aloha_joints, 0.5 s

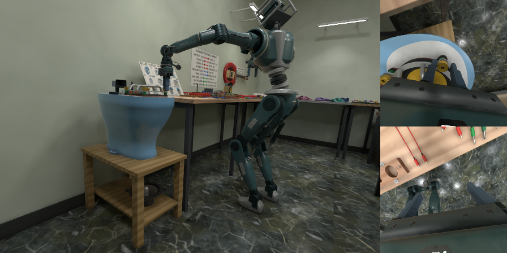R joints 57 66 -38 126 92 -115 55, 347 -297 1023, -1 0 -100, 0 -100 0, 110. L joints 20 89 -42 57 101 -71 -141, 294 716 853, 0 0 -100, -96 29 0, 33. Torso joints 391. Base. Camera -650 1374 846, 73 -66 -18, -67 -74 5
[0.354, 1.556, -0.738, 0.998, 1.769, -1.244, -2.464, 0.30, 1.003, 1.156, -0.670, 2.199, 1.614, -2.004, 0.956, 1.00, 0.391, 0.000, 0.000, 0.000]

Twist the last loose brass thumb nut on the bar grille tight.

[0.345, 1.554, -0.727, 0.995, 1.772, -1.245, -1.375, 0.30, 1.003, 1.155, -0.670, 2.199, 1.614, -2.004, 0.956, 1.00, 0.391, 0.000, 0.000, 0.000]
